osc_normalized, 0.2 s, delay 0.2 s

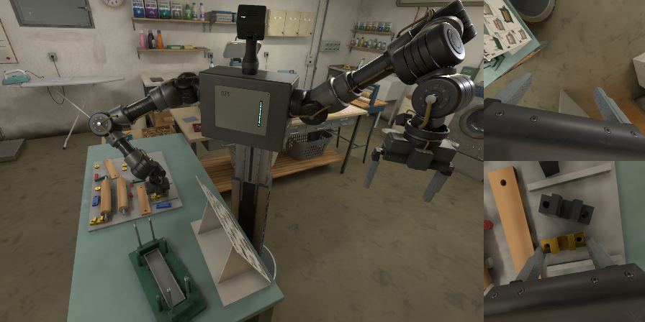R 187 -414 847, -21 -23 -95, -74 68 0, 72. L 427 486 1357, 0 0 -100, 0 100 0, 110. Base. Camera 946 292 1668, -81 -28 -52, -35 94 5

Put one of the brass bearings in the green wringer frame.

[0.067, 0.056, 0.237, 0.004, -0.002, 0.084, -0.05, 0.000, 0.000, 0.000, 0.000, 0.000, 0.000, -1.00, 0.000, 0.000, 0.000]
